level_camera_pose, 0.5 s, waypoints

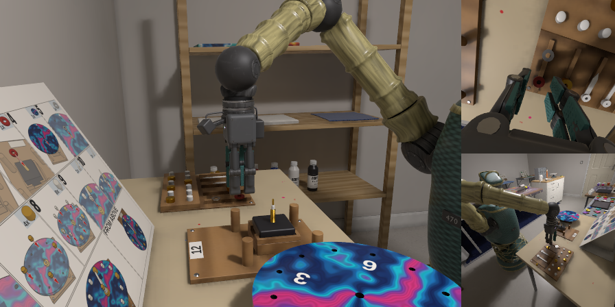R 14 237 680, 1 100 0, -15 0 99, 36. Camera 284, -1 25 97, 100 2 0
R504559420501600500485500599036

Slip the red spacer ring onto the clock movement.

R504560420500600501484499599036
